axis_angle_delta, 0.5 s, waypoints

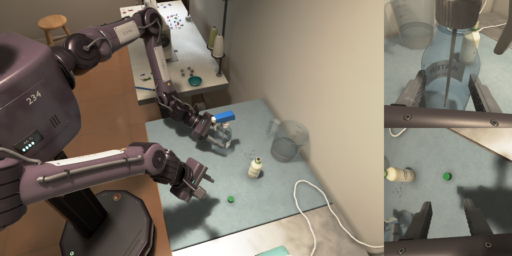R 528 175 159, 38 39 -84, -8 -89 -45, 45. L 481 429 86, 93 6 -36, 7 -100 0, 59. Camera 668 -144 867, -32 55 -77, 87 49 -1

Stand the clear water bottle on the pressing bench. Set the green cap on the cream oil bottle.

right position: 3.6 3.4 -9.1; rotation: -0.26 -0.61 0.75 48.0
left position: 1.3 12.3 0.0; rotation: 0.00 0.07 1.00 3.9; gripper: 5.2
